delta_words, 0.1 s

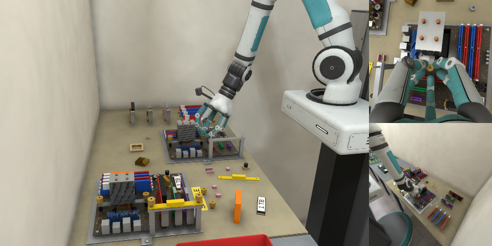R 80 472 1075, -48 85 -23, 52 49 70, 28, tips 0 -22 146, 20 -6 146, 13 18 147, -12 18 146, -20 -6 147. Base. Camera 1332, 0 38 93, 100 -1 0

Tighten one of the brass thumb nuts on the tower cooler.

R up 1 tipaway 12 ccw 22 tipleft 6 close 1t500501500i500500500m500500500r500500500l500500500
